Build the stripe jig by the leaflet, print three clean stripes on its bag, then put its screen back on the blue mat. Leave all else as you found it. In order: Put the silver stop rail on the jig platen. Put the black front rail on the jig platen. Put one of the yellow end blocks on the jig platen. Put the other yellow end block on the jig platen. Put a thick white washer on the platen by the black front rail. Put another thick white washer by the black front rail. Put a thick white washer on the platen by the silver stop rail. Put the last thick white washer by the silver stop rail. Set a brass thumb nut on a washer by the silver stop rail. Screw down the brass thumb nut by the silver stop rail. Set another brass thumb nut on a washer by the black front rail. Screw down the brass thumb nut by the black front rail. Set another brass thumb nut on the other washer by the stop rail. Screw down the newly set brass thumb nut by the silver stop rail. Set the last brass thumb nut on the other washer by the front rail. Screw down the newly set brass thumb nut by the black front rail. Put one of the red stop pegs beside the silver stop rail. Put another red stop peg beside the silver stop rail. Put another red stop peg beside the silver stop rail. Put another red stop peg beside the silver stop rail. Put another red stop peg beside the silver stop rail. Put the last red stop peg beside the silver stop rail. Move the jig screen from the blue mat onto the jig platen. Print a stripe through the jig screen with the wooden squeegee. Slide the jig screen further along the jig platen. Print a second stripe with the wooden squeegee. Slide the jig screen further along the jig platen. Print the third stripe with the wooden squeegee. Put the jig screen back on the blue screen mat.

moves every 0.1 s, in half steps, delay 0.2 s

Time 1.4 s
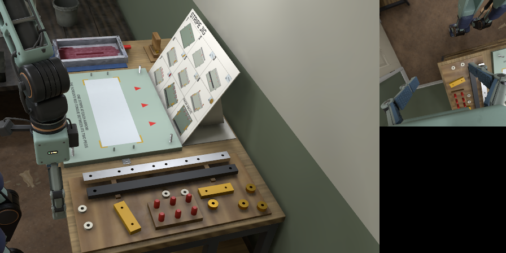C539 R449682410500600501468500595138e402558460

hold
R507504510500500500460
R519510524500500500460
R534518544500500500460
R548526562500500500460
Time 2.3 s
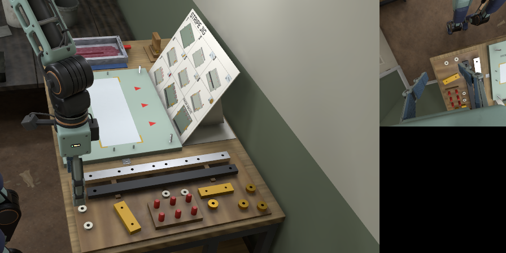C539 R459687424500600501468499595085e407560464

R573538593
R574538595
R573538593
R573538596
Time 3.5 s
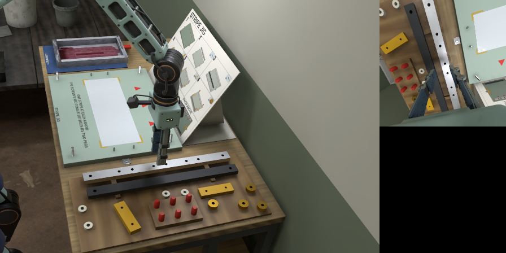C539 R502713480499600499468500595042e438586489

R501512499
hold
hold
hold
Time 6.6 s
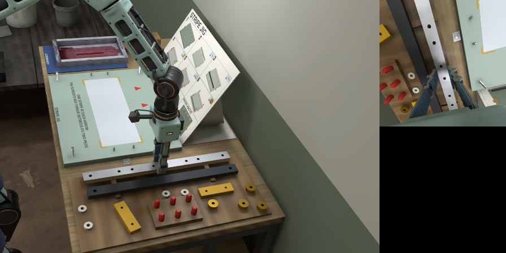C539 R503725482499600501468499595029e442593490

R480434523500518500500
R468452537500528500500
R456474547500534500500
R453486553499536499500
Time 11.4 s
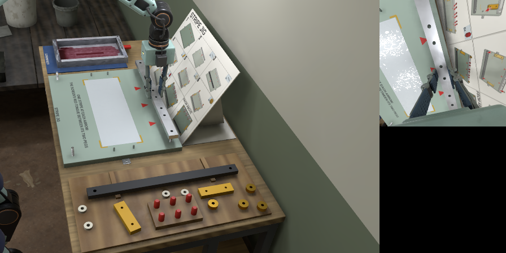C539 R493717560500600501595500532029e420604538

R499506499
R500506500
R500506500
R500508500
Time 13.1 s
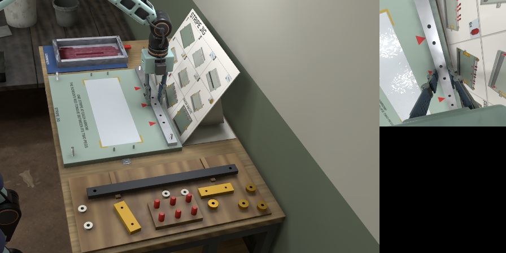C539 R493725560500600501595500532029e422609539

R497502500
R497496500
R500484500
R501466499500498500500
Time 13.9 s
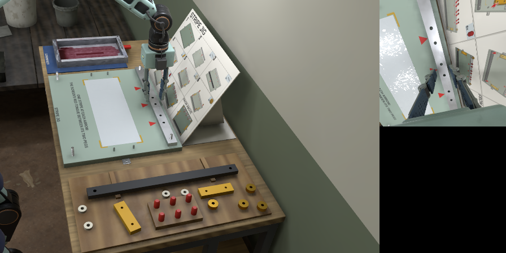C539 R493718560500600502594500534040e420604538

R517486417500458500500e516470464
R521496398500450500500
R523498391499444501500
R526498385499440501500
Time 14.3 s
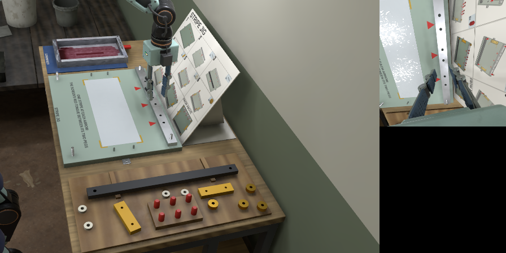C539 R496710547500600501585499553040e422597532

R526500385500440500500
R526500382500440500500
R525500387500442500500
R523500385500442500500
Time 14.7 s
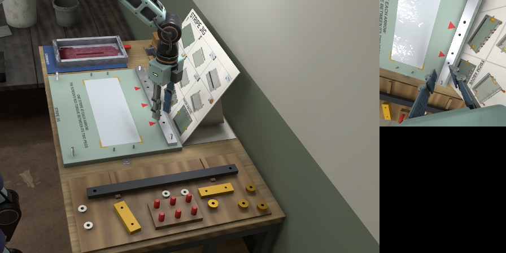C539 R502710523500600501555499583040e429591518

R525500384500442500500
R526498388500444500500e528502435
R524498392499444499500
R521504401497448500500
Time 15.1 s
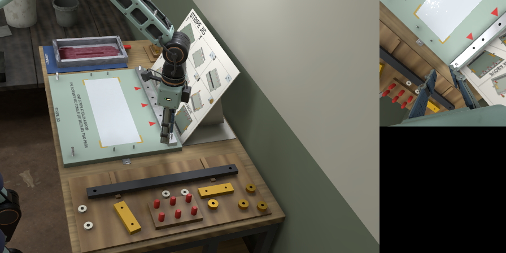C539 R507710497500600502514498599040e437589501

R517512420499460501500
R513524443500470500500
R509536465500480500500
R504538480499490499500
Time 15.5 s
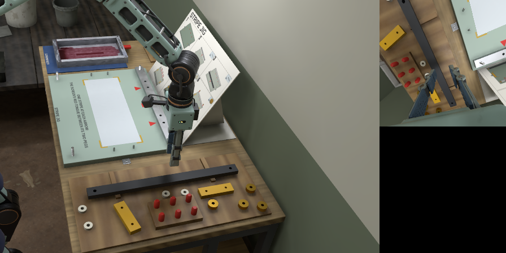C539 R512711476499600501477499597040e442591488

R502532493
R500518500
R500508500500500500500
hold
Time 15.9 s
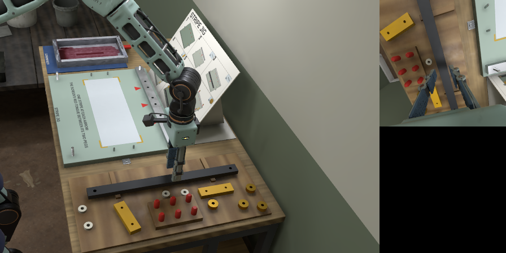C539 R513718471500600501468499595040e445595484

hold
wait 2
R500502500
R501506501
R501510501
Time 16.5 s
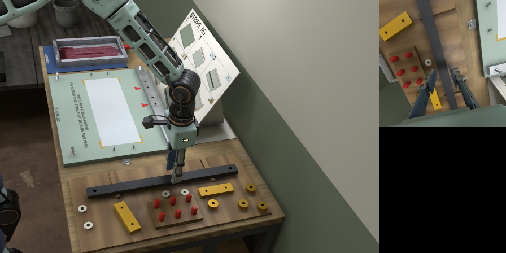C539 R513720471500600501468499595040e445596484

R500510500
R500510500
R500510500
R500510500
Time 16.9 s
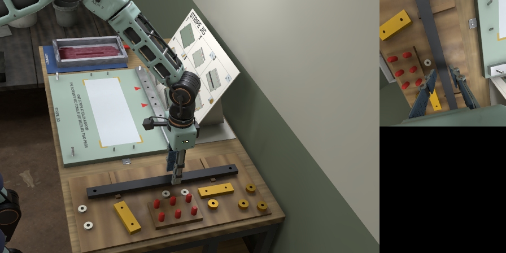C539 R513721471500600501468499595040e446597484

R500510500
R500510500
R500510500
R500508500
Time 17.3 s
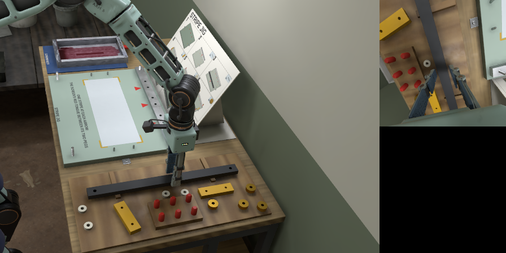C539 R513723471500600501468499595040e447598484

hold
R500502500
R500502500500500500460
hold
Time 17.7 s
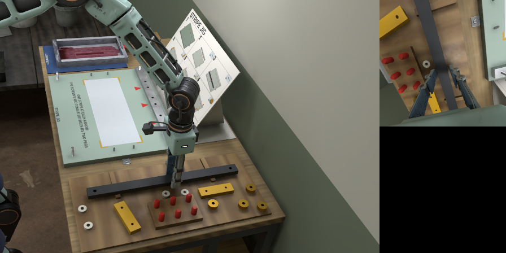C539 R513725471500600501468499595040e447599484

hold
hold
hold
hold
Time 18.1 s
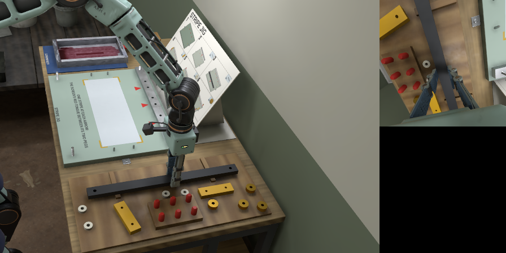C539 R513725471500600501468499595029e447600484

hold
hold
R500486500
R499470501
R496446501500502500500
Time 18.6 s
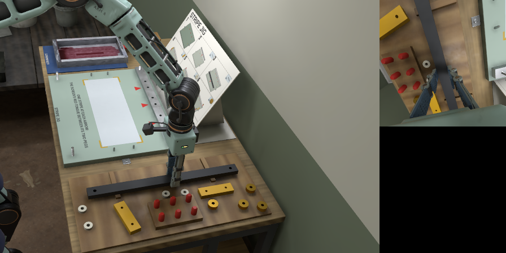C539 R513725471500600501468499595029e447600484

R490430507500506500500
R471436518500516500500
R451458533499524501500
R435478545499532501500
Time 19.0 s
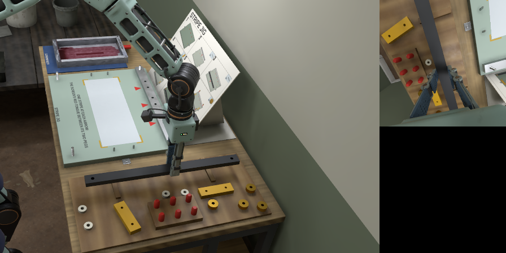C539 R511713472500600501471499596029e443593484

R425492551499538501500
R421498552500538500500
R421498552501538501500
R419498554500540503500
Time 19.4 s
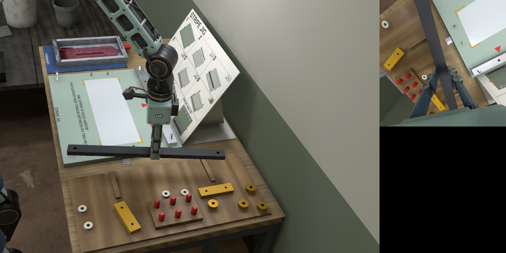C539 R497710482501600500497500600029e434582492

R421498552500540503500e454476547
R421498552500538503500
R421498552500538503500
R422498551500538503500
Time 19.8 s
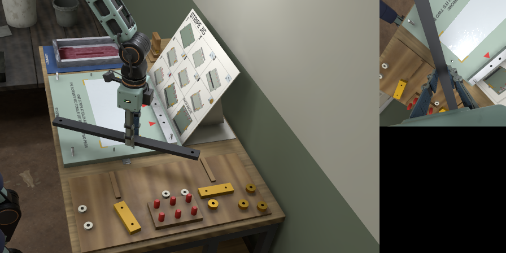C539 R479710493501600500528499596029e423574501

R421498552501540501500
R422498554500540500500
R419498554500538503500
R419500554500538503500
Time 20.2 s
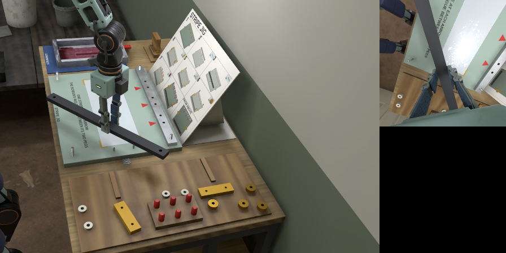C539 R462710505501600500555499583029e412569509

R423498552501538501500
R421498552501540501500
R421498552501540501500
R424498550500538500500
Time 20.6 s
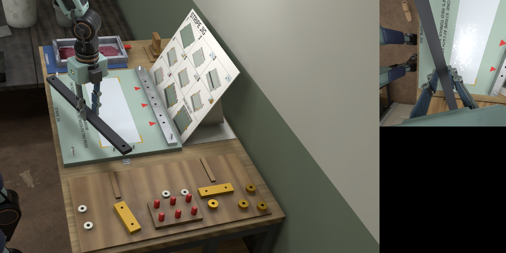C539 R444710517500600500578500563029e399566515

R429500547501536501500
R444508537501528501500
R462518526501518501500
R479522513501510501500
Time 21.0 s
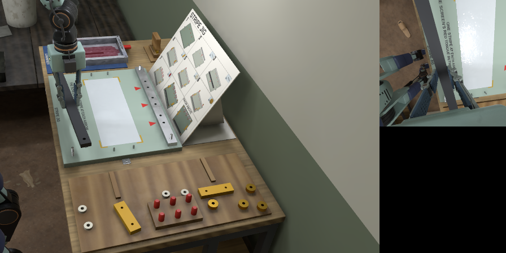C539 R428710527500600500592500538029e386564520

R494520505
hold
R500502500
hold
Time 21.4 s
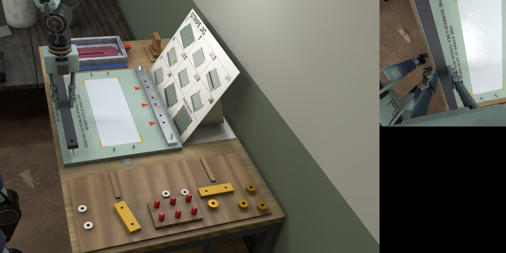C539 R424715530499600500595500532029e385566523

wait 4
R500500500
R501502501
R501506501
R501508501
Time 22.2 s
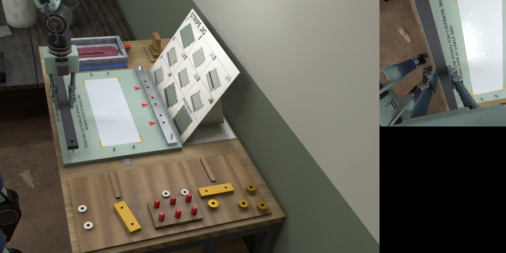C539 R424715530499600501595500532029e386566523

R500508500
R500506500
R497504500
R500502500
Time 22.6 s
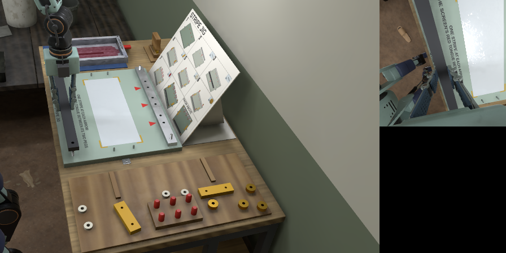C539 R425716530500600500595500532029e388568524

R500504500
R500508500
R500510500
R500508500
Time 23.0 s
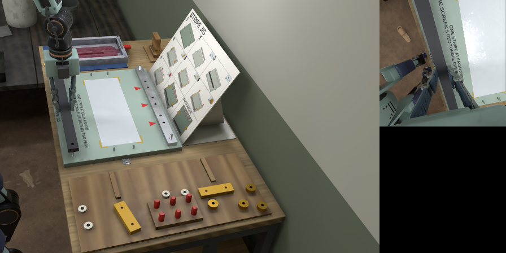C539 R424718530499600500595500532029e389568525

R500508500
R500510500
R500510500
R500508500
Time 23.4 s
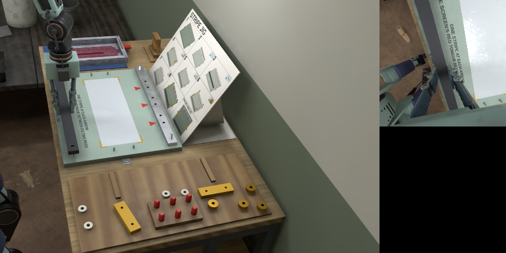C539 R424720530500600500595500532029e391570526

R499508499
R499508499
R500510500
R500510500
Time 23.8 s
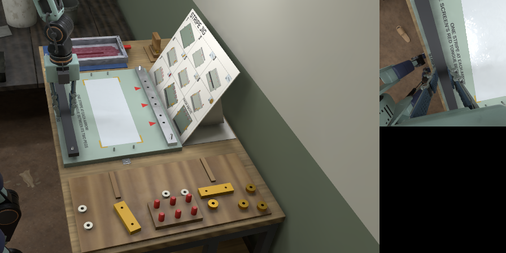C539 R424722530500600500595500532029e393571526

R500508500
R500504500
R500502500
hold
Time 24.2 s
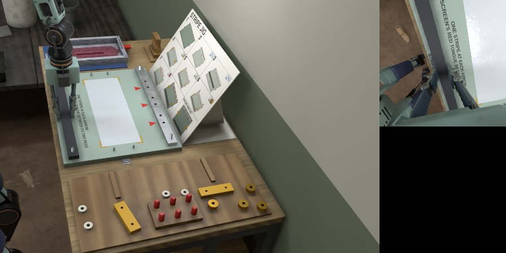C539 R424725530500600501595500532029e396572527

hold
R500502500500500500511
Re494504508
hold
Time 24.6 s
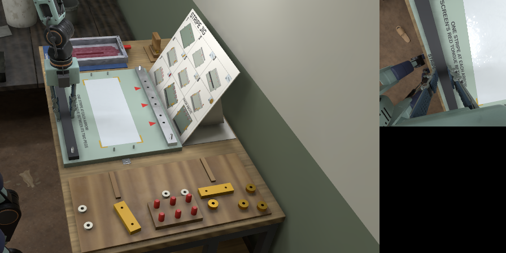C539 R424725530500600501595500532029e396572526

hold
R500492500
R500480500
R500462497
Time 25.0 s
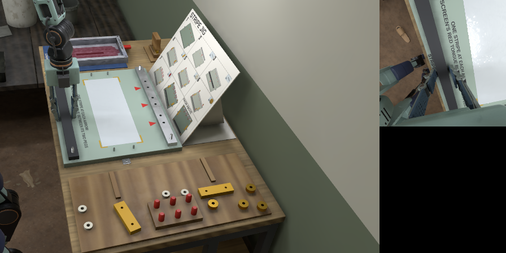C539 R424725530500600501595500532040e396573527

R503442492
R514442480
R525456462499498501500
R540474440499494501503
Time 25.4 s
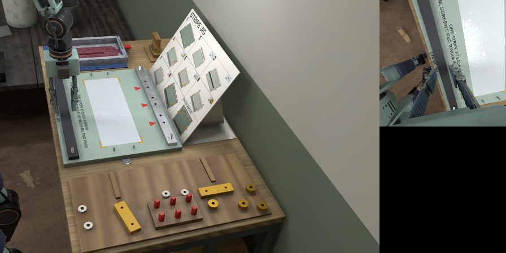C539 R425715529500600501595500532040e388568524

R554490417499494499500
R561498403500494500500
R567500395499492501500
R567500397497492500500
